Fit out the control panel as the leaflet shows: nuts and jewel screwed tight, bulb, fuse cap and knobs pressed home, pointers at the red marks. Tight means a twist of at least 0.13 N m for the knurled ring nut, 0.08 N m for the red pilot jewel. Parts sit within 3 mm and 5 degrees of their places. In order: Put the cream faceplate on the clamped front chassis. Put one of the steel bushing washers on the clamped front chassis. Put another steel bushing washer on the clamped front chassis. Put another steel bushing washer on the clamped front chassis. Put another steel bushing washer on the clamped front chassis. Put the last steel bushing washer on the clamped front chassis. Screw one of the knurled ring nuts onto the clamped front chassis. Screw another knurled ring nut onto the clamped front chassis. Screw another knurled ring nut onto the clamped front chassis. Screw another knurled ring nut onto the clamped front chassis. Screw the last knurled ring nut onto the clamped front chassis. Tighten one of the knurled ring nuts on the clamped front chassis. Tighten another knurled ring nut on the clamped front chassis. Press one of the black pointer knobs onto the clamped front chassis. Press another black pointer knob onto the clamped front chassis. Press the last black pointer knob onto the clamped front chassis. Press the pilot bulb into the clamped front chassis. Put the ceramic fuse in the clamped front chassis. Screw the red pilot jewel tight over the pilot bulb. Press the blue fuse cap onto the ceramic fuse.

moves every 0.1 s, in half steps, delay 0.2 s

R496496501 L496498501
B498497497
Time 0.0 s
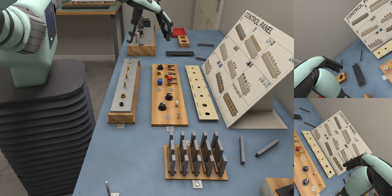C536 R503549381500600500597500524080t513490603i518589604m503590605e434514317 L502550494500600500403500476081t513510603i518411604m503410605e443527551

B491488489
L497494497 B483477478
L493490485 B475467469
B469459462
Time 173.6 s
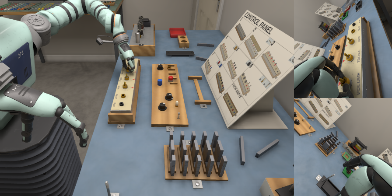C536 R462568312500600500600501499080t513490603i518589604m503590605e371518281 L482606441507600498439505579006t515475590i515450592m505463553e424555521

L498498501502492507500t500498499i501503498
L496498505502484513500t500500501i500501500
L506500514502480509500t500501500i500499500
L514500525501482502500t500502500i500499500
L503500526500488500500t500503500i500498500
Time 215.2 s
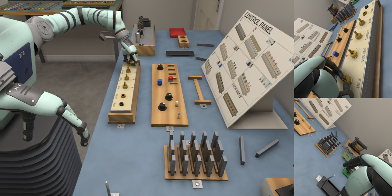C536 R462568312499600500600501499080t513490603i518589604m503590605e370518281 L483607457501600500426501567004t516473590i515449592m506463554e414570526

L488498490501510502500
L488498490501510502500
hold
L488498490500504500500
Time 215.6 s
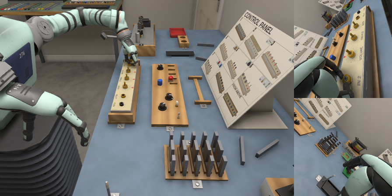C536 R462568312499600500600501499080t513490603i518589604m503590605e370518281 L483607457500600500433500574004t516472590i515449592m506462553e415571525

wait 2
Lt500489494i503513493
L488496490t500496498i501505498
L488494490t500501500i500499500
L488490490t500502500
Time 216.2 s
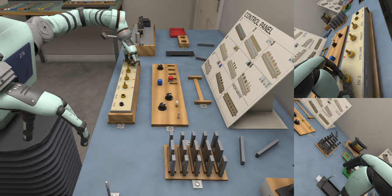C536 R462568312499600500600501499080t513490603i518589604m503590605e370518281 L483607457501600500435501576004t516472590i515449592m506462553e415571525

L490478491502498501500t500502500i500498500
L496468493502490501500t500502500i500498499
L501466484500470500500t499506501i499494500m500501503e516490494
L498470470500448500500m500500505
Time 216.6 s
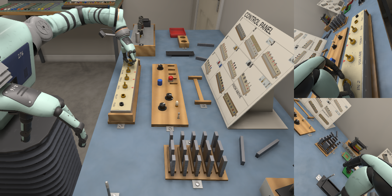C536 R461568311500600500600500499080t513490603i518589604m503590605e370518281 L481604456500600500434500575007t516474590i515447592m506462553e415570525

L495480459499432502500t498504500m500500505
L495494453500422500500m500500505
L498512456501426498500i500500499m500500504
L498526462499440498500m500501504
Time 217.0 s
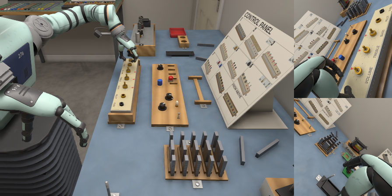C536 R462568312499600500600501499080t513490603i518589604m503590605e371518281 L481599449499600501409499540015t515480591i514442592m506463558e422566523

L498532477498464499500
L498530491500484500500
L496516499
L496504501
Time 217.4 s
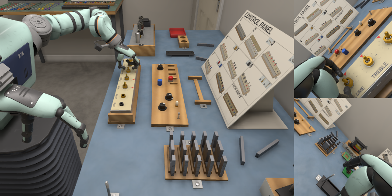C536 R462568311499600500600501499080t513490603i518589604m503590605e371518281 L481606442500600500400500504015t514480591i514442591m506464562e435569515

hold
hold
Lt500497500i500502500
L498498499498500499500t500495500i500505500
hold
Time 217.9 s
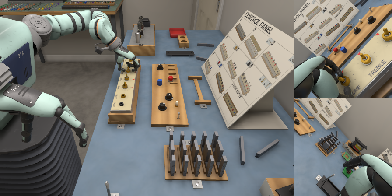C536 R462568312500600500600500499080t513490603i518589604m503590605e370518281 L481607442500600500400500503014t514480591i514442591m506464562e436570514

L498496501i500505500
Lt500498500i500505500
hold
L498498499500508500500t500500499i500502499
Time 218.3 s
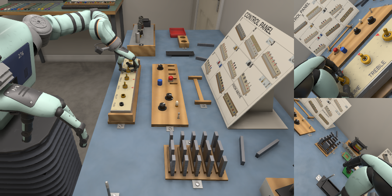C536 R462568312499600500600501499080t513490603i518589604m503590605e370518281 L481607442500600500400500503008t514476591i515447591m506464562e436570514

L498498499500516500500t501493496i502508495m500500498
L498496499500526500500t502486493i503513492m500500497
L498496499501534498500t502484492i503514491
L498496499501536498500t502483491i503516491m500500497
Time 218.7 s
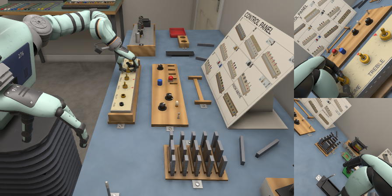C536 R462568312499600500600501499080t513490603i518589604m503590605e370518281 L481607442500600500400500509007t514475590i515449591m506464562e434571515

L499496498500536500500t500482491m500500497
L499496498500536500500
L499498498500536500500i504517490m500500497
L497498497500536500500e488516507
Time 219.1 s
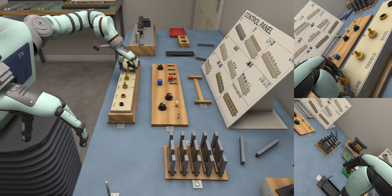C536 R462568312500600500600500499080t513490603i518589604m503590605e370518281 L481607442500600500406500535004t516473590i515449591m506464558e430572518

L497498497500536500500
L497498497500536500500i504517489m500500498
L495500496500534500500
L495500496500526500500
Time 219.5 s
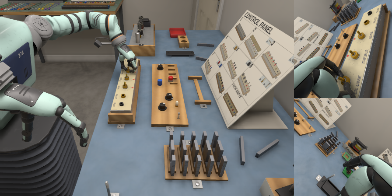C536 R462568312499600500600501499080t513490603i518589604m503590605e371517281 L482607442500600500419500559005t517474591i515449592m506464555e427573520

L493500496500516500500i504518488m500499499
L493500496502512501500
L493500496501510502500
hold
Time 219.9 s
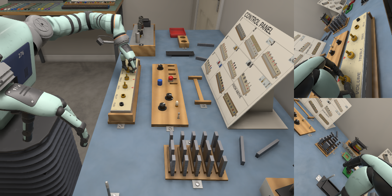C536 R462568312499600500600501499080t513490603i518589604m503590605e370517281 L482607442501600499432501573005t518474591i515449592m506463553e426574520

L491500495
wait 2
L491498495t499491496i502510495
Lt501500500i500501500
L491494495t500501500i500499500
L491490495t500502500i500498500
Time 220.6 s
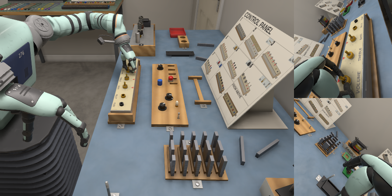C536 R462568312499600500600501499080t513490603i518589604m503590605e370517281 L482607442500600499435501576005t517473591i515449592m506463553e426575520

L495480495500498500500t500502500i500498499
L498470493501492498500t500503500i500498499
L499466483502470501500t499505500i499494499m500501503
L498468470502448501500t498504500m500500505
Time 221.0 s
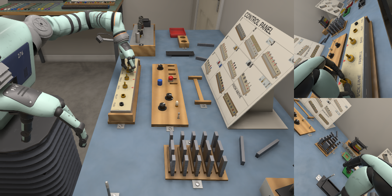C536 R461568312500600500600500499080t513490603i518589604m503590605e370517281 L481604441500600499434500575009t517476591i515446592m506463553e427574520

L496478457500430500500m500500505
L495494453500422500500t498501500i500499500m499500505
L498512456499428498500m499500505
L498528464499440498500
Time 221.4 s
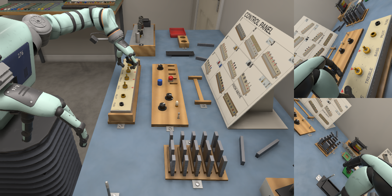C536 R462568312499600500600501499080t513490603i518589604m503590605e371517281 L481599433499600500408499540015t515480591i514441592m506463558e435568515

L498532479500462500500m500500502
L496528493500484500500
L496516499
L498504501
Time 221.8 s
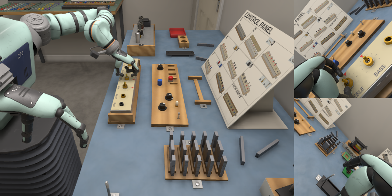C536 R462568311499600500600501499080t513490603i518589604m503590605e371517281 L481606427500600500400500504016t514480591i514441592m505463562e448566503

hold
hold
Lt500497500i500503500
Lt500495500i500505500
hold
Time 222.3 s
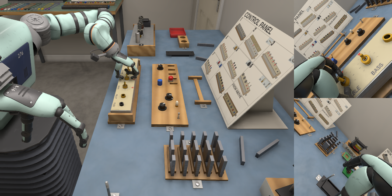C536 R462568312499600500600501499080t513490603i518589604m503590605e370517281 L481607427500600500400500503015t514480591i514441592m505463562e448568502

Li501505500
Lt500499500i500505500
Lt500503499i501505500
L498498501500506500500i501505500
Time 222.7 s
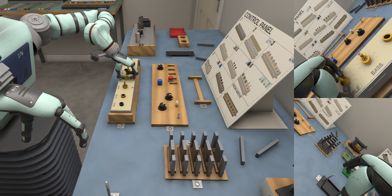C536 R462568312500600500600500499080t513490603i518589604m503590605e370517281 L481607427500600500400500503008t514476591i515446592m505463562e448568502

L498498501500516500500t501498498i501503498
L498496499500526500500t501490497i501508495m500500498
L496496499498534499500t501484494i502513491m500500497e480526519
L496496499498536499500t501484493i503515490
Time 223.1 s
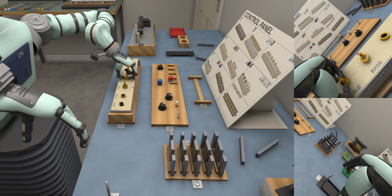C536 R462568312499600500600501499080t513490603i518589604m503590605e371517281 L481607427500600500401500511008t515477590i515450592m505463562e447568503

L496496499500536500500t502484492i503517489m500500497
L497496497500536500500
L496498499500536500500m500500497
L496498499500536500500
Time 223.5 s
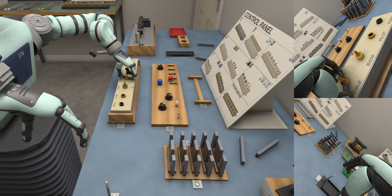C536 R462568312499600500600501499080t513490603i518589604m503590605e370518281 L481607427500600500407500538005t515474590i516449592m505463558e443572508

L496498499500536500500
L494498498498536499500m500500498
L495498496498534499500
L494498498500526500500
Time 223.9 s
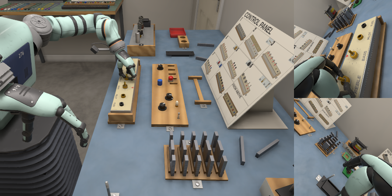C536 R462568312499600500600501499080t513490603i518589604m503590605e370518281 L481607427500600500421500562005t518474590i515449592m505463556e440574510

L494498498500516500500t498485492i504518488m500499498
L496498499500510500500
L494498498500508500500
hold
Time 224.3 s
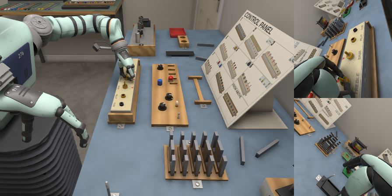C536 R462568312499600500600501499080t513490603i518589604m503590605e370518281 L481607426500600499433501574005t518474590i515449592m505463554e438576511

hold
L496498501500502500500t498488494i503513492
L498498501502498501500t499496498i501505498
L497498503502470501500t500501500i500499500
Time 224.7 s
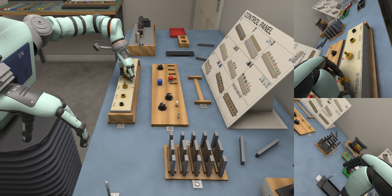C536 R462568312499600500600501499080t513490603i518589604m503590605e370518281 L481607426500600499435501576005t518474590i515449592m505462553e438576512

L497498503500442500500t500502500
L497498503500430500500t500503500i500498500
L497498503500428500500t500503501i500498500
L498498501500428500500t499505501i499494500m500500501
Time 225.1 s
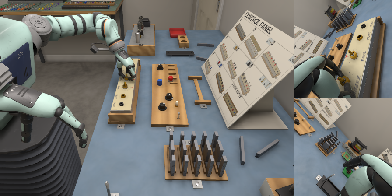C536 R461568311500600500600500499080t513490603i518589604m503590605e370518281 L481607427500600500415500553008t517475590i515447592m505462553e439574511

L496496501501432498500t498503500i499494499m500501505
L498496499501458498500i499494499m500500505
L498496499t498500500i500498500m500500505
Li500501500m500500505
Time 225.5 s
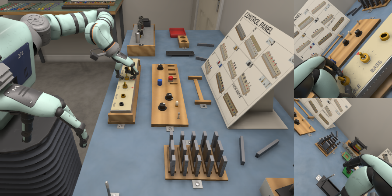C536 R462568312499600500600501499080t513490603i518589604m503590605e371518281 L481607427500600500400500505014t516479591i514442591m505463556e447568504

L497498503500500500500t499500500
L498498501t499497500i500502500m500501503
Lt500495499i501505500
Lt500496500m500500501
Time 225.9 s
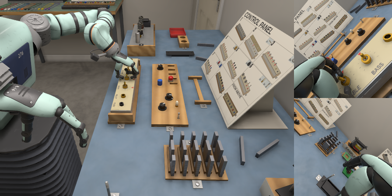C536 R462568312500600500600500499080t513490603i518589604m503590605e370518281 L481607427500600500400500503014t515479591i514442591m505463561e448567502

Lt500497500i500505500
Lt499502500i500505500
Lt499503500i500505500
Lt500503500i501505500
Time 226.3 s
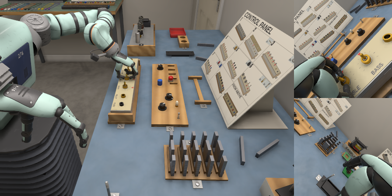C536 R462568312500600500600500499080t513490603i518589604m503590605e370518281 L481607427500600500400500503008t514475591i515447591m505464562e448567502

L498498501500508500500t501495498i501505497m500500499e495514503
L498498501500516500500t501487495i502510494m500500497
L496496501500524500500t502482492i503515490
L496496499500532500500m500500497
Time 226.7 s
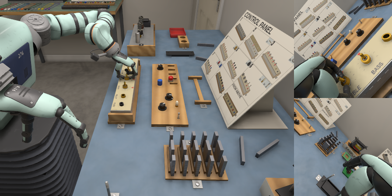C536 R462568312499600500600501499080t513490603i518589604m503590605e370518281 L481607427500600500400500507007t514476590i515450592m505463562e448568503

L496496499500536500500t502483492i504517489m500500497
L497496497500538500500
L497498497500538500500m500500497
L495498496500536500500
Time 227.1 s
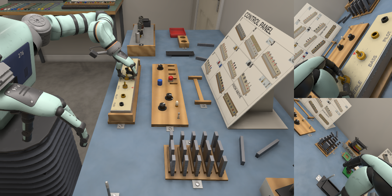C536 R462568312499600500600501499080t513490603i518589604m503590605e370517281 L481607427500600500405500531005t516474590i515449592m505463558e444571507

L495498495500536500500
L493498494500538500500t499485491m500500498
L491498493498538499500
L492498491498536499500
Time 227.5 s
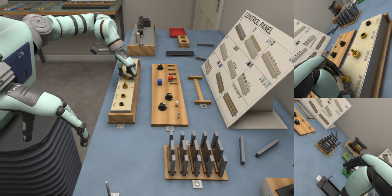C536 R462568312499600500600501499080t513490603i518589604m503590605e370517281 L482607427500600500417500555004t517473590i515449592m505463556e440573510

L490498491500526500500t498486492m500499498
L488498490501516502500
L488498490501512502500
L488498490500512500500t499485491
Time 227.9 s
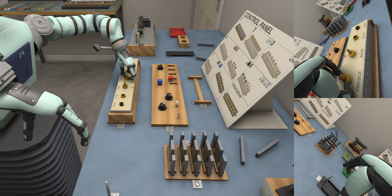C536 R462568312499600500600501499080t513490603i518589604m503590605e370517281 L482607428501600500430501572004t518472590i515449592m505463553e438575512

hold
hold
Lt500489494i503514492
L486496490t500496498i501505498
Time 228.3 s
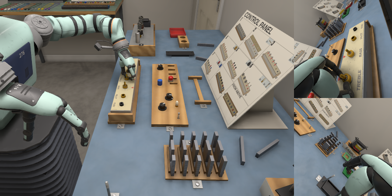C536 R462568312499600500600501499080t513490603i518589604m503590605e370517281 L482607428501600500434501575004t517472590i515449592m505462553e438575512

L486492490t500501500i500499500
L486488490t500502500
L492478491502498501500t501502500i500499499
L498470493502492501500t500503500i500499499
L501466484500472500500t499506500i499494499m500501502
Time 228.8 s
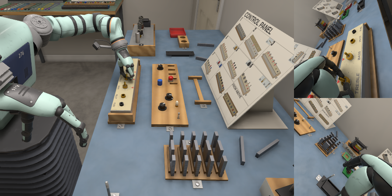C536 R461568312500600500600500499080t513490603i518589604m503590605e370517281 L481605426500600500434500575006t517473590i514447593m505462553e438575512

L500468471500448500500t498505500m500501506
L497480460500430500500t498504500m500502506e558470442
L495494453500422500500m500501506
L496512455501428498500t499501500m500500504
